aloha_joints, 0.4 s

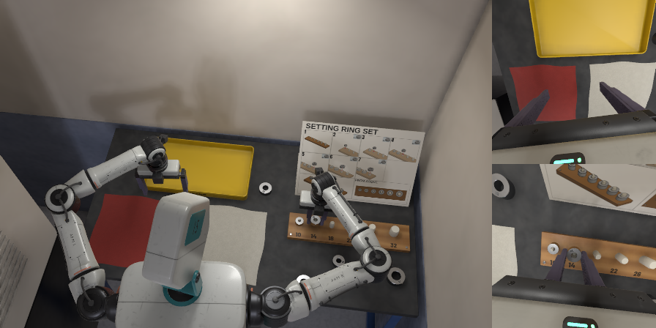R joints 87 69 -91 98 89 -87 35, 451 -394 54, 0 1 -100, -11 -99 -1, 35. L joints 107 28 -97 87 -75 92 -122, 497 127 170, 0 0 -100, 0 -100 0, 128. Torso joints 349. Base. Camera -393 -199 1739, 54 3 -84, 3 -100 -2
[1.862, 0.494, -1.689, 1.513, -1.317, 1.607, -2.131, 1.00, 1.525, 1.207, -1.580, 1.712, 1.551, -1.518, 0.615, 0.27, 0.349, 0.000, 0.000, 0.000]

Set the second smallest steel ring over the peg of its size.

[1.862, 0.494, -1.689, 1.514, -1.317, 1.607, -2.131, 1.00, 1.484, 1.202, -1.592, 1.705, 1.530, -1.471, 0.614, 0.20, 0.350, 0.000, 0.000, 0.000]
